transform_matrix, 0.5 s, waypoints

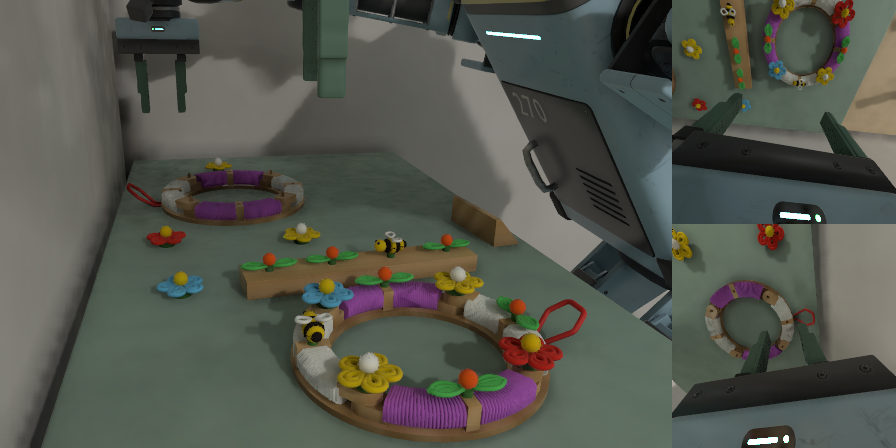R 649 -136 171, 0 0 -100, 99 11 0, 40. L 462 275 256, 0 0 -100, 0 100 0, 110. Base. Camera 523 790 305, -14 -93 -33, -99 14 2
right matrix: -0.106 0.994 0.003 0.649 0.994 0.106 0.002 -0.136 0.001 0.003 -1.000 0.171; gripper: 0.040
left matrix: -1.000 -0.001 -0.001 0.462 -0.001 1.000 0.001 0.275 0.001 0.001 -1.000 0.256; gripper: 0.110
base: 0.000 0.000 0.000

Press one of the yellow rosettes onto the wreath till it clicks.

right matrix: -0.106 0.994 0.004 0.649 0.994 0.106 0.000 -0.135 0.000 0.004 -1.000 0.172
left matrix: -1.000 -0.001 0.000 0.462 -0.001 1.000 -0.001 0.277 0.000 -0.001 -1.000 0.255
base: -0.004 0.075 -0.001
